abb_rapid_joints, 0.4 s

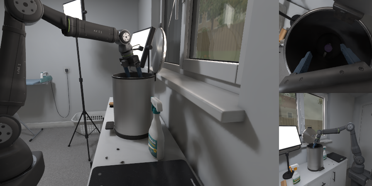R joints -33 23 74 3 62 -7, 526 343 1137, 29 24 -93, 64 -77 0, 90. Camera 456 -556 1268, 11 96 -25, 99 -11 -1
MoveAbsJ [-33.3,22.7,73.8,2.6,61.8,-7.0], vmax, fine, tool0;
g_MoveTo 90.1;

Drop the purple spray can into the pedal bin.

MoveAbsJ [-34.5,19.5,67.0,2.0,71.7,-5.3], vmax, fine, tool0;
g_MoveTo 110.0;
